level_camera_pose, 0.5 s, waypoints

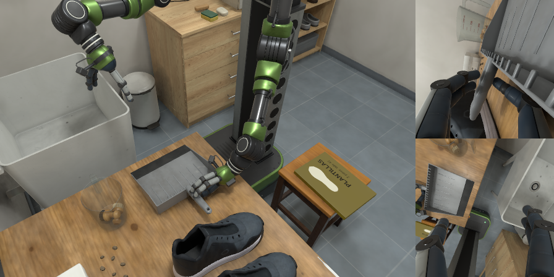R -307 597 764, 0 100 0, -89 0 45, 126, tips 0 -75 146, 12 74 147, -12 74 147. L -40 862 553, -82 18 -54, 8 98 21, 24, tips 0 22 144, 12 -16 144, -12 -22 145. Camera 918, 0 73 68, 100 0 0
R423649441500600500411500545126t500500500i500500500m500500500 L490715388418518446508598521024t500500500i500500500m500500500

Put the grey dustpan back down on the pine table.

L496715391422540452524590536045t500510501i500488502m500492501
